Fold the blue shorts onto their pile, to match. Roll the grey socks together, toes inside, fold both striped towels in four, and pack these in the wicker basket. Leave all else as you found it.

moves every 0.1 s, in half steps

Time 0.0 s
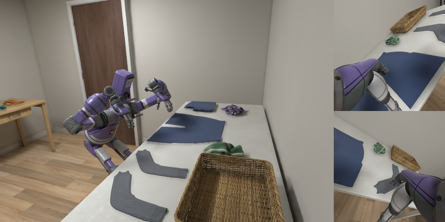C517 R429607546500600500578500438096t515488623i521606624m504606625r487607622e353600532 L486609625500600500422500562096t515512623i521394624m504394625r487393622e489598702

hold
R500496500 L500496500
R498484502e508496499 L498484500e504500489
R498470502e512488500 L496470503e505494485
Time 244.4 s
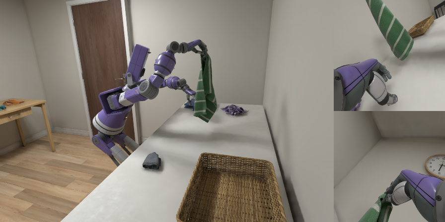C517 R557506588574561527558421521000t515544624i523555627m506544622r487547621e468554546 L547610659517597480438526574047t515484624i521422625m504422625r487422622e478577744

hold
hold
hold
hold
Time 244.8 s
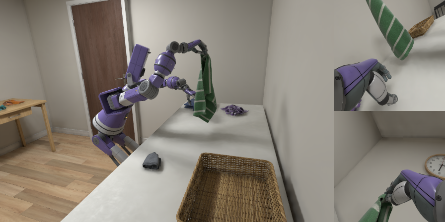C517 R557506588574561527558421521000t515544624i523555627m506544622r487547621e468554546 L547610659517597480438526574047t515484624i521422625m504422625r487422622e478577744

hold
hold
hold
hold
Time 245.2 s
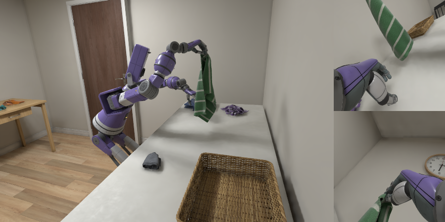C517 R557506588574561527558421521000t515544624i523555627m506544622r487547621e468554546 L547610659517597480438526574047t515484624i521422625m504422625r487422622e478577744

hold
hold
hold
hold
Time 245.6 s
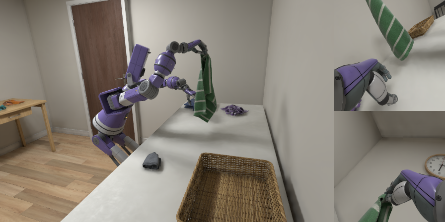C517 R557506588574561527558421521000t515544624i523555627m506544622r487547621e468554546 L547610659517597480438526574047t515484624i521422625m504422625r487422622e478577744

hold
hold
hold
hold
R497502509500506502500
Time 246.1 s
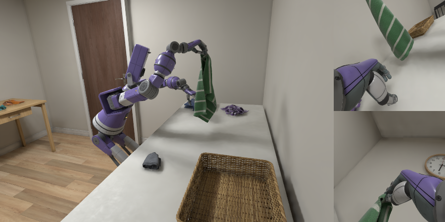C517 R557506588574562527558421521000t515544624i523555627m506544622r487547621e468554546 L547610659517597480438526574047t515484624i521422625m504422625r487422622e478577744

R493506518500514502500
R489510528498522502500
R487514529499526504500
R488518524499530506500
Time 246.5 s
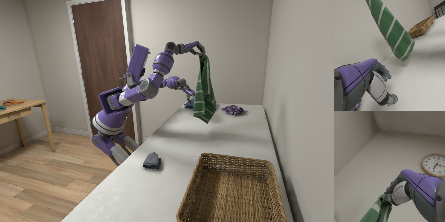C517 R555508593576564514563423511000t515544624i523555627m506544622r487547621e468553546 L547610659517597480438526574047t515484624i521422625m504422625r487422622e478577744

R491524520499532506500
R494528513499530504500
R497530509499530504500
R500538500499530506500
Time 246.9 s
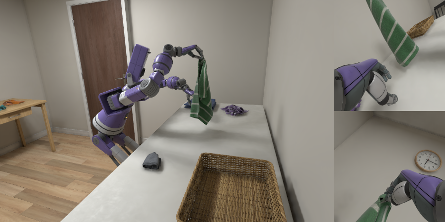C517 R554514594575566497566425497000t515544624i523555627m506544622r487547621e469551549 L547610659517597480438526574047t515484624i521422625m504422625r487422622e478577744

R500542490501528508500
R503552473501526508500e499508492
R507554458501522508500
R508556446501518508500
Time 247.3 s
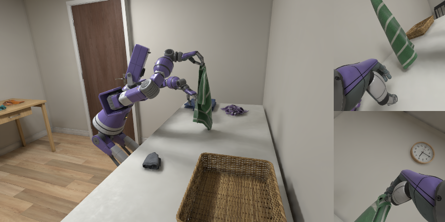C517 R555525587570570485568429485000t515544624i523555627m506544622r487547621e470553548 L547610659517597480438526574047t515484624i521422625m504422625r487422622e478577744

R510552443501516508500
R510550443501516508500
R510550443501516508500
R510550443501514506500
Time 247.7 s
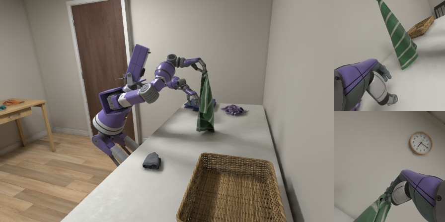C517 R556536576564574479570433476000t515544624i523555627m506544622r487547621e469559544 L547610659517597480438526574047t515484624i521422625m504422625r487422622e478577744

R510550443501510506500
R510552441501508506500
R512550441e482528467
R512548441501504504500
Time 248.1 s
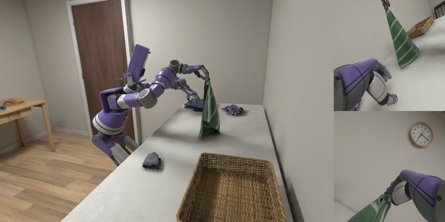C517 R559546563561576476571435473000t515544624i523555627m506544622r487547621e466565538 L547610659517597480438526574047t515484624i521422625m504422625r487422622e478577744

R511548439503504504500
R511546439503504506500
R512546441
R510546441501502504500
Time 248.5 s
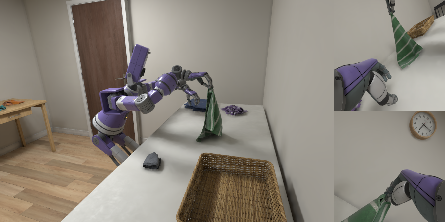C517 R561556551558578476572437470000t515544624i523555627m506544622r487547621e463571532 L547610659517597480438526574047t515484624i521422625m504422625r487422622e478577744

R509548439501502504500
R509550439503502506500e478522478
R509550439503502506500e476522478
R507550440503500506500e478520480
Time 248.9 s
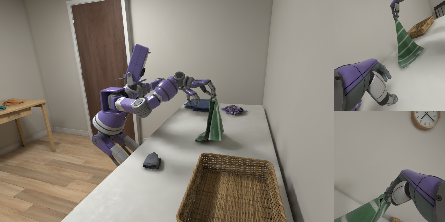C517 R563566538554581476574441468000t515544624i523555627m506544622r487547621e458576528 L547610659517597480438526574047t515484624i521422625m504422625r487422622e478577744

R508550442
R507542446503500504500
R506538454
R504530465501500504500
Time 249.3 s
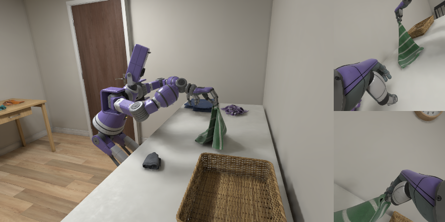C517 R564575528552582478576443468000t515544624i523555627m506544622r487547621e455581525 L547610659517597480438526574047t515484624i521422625m504422625r487422622e478577744

R502522475
R501510486
hold
hold
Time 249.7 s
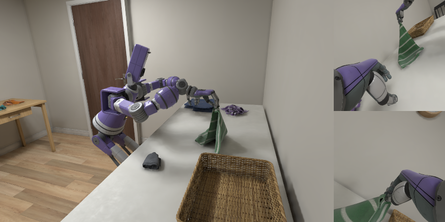C517 R564577525552583478576444468000t515544624i523555627m506544622r487547621e454582524 L547610659517597480438526574047t515484624i521422625m504422625r487422622e478577744

hold
hold
hold
R500498502
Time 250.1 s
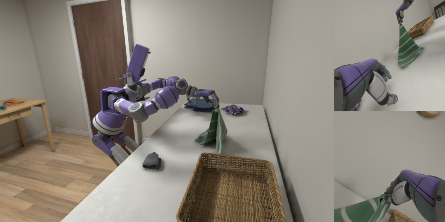C517 R564577525552583478576444468000t515544624i523555627m506544622r487547621e454582524 L547610659517597480438526574047t515484624i521422625m504422625r487422622e478577744

hold
hold
R500500500
hold
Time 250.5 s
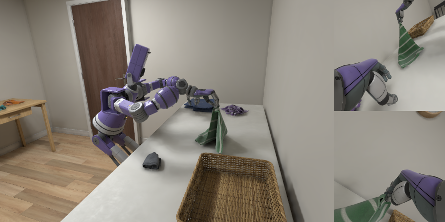C517 R564577526552583478576444468000t515544624i523555627m506544622r487547621e454582524 L547610659517597480438526574047t515484624i521422625m504422625r487422622e478577744

hold
hold
hold
hold
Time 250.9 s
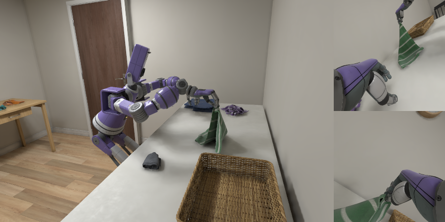C517 R564577526552583478576444468000t515544624i523555627m506544622r487547621e454582524 L547610659517597480438526574047t515484624i521422625m504422625r487422622e478577744

hold
hold
hold
hold
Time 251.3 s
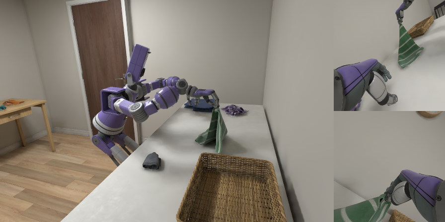C517 R564577526552583478576444468000t515544624i523555627m506544622r487547621e454582524 L547610659517597480438526574047t515484624i521422625m504422625r487422622e478577744

hold
hold
hold
hold
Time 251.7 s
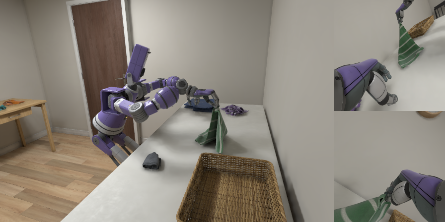C517 R564577526552583478576444468000t515544624i523555627m506544622r487547621e454582524 L547610659517597480438526574047t515484624i521422625m504422625r487422622e478577744

hold
hold
R504488497500500498500 L495500485t500494500i500505500m500505500r500505500
R507472495499500494500 L488500468500498500500
R513456492496500491500 L483502448500496500500i500505500m500505500r500505500
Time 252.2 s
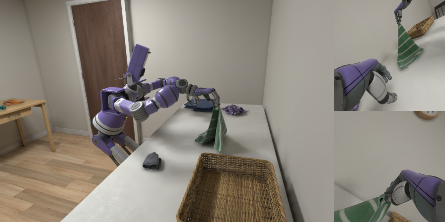C517 R565574525554581477575442468000t515544624i523555627m506544622r487547621e455581525 L546610654517597480437526573038t515479624i521426625m504426625r487426622e480577743

R516448489494500489500 L478502435502494502500t500497500i500502500m500501500r500503500
R518448487494500487500 L476504425t501486497i500507499m500504499
R518456485496502487500e507482507 L478504425500496500500t500497500i500502500m500501500
R518468485496502487500 L478504425500494500500t501489498i500507499m500505499
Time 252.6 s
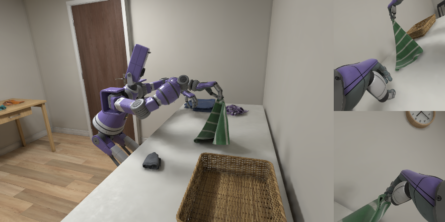C517 R569564522560575474569434470000t515544624i523555627m506544622r487547621e457577526 L541611639517597482434525571026t515471623i521431625m504429625r487428622e489576737

R516480487494500487500 L481504426500494500500t499507501i500498500m500500501
R516490487 L480506424500494502500e554488441
R518498485497500494500 L482510424500492502500i500496501
R518500485499500494500 L484512424502492500500m500499500
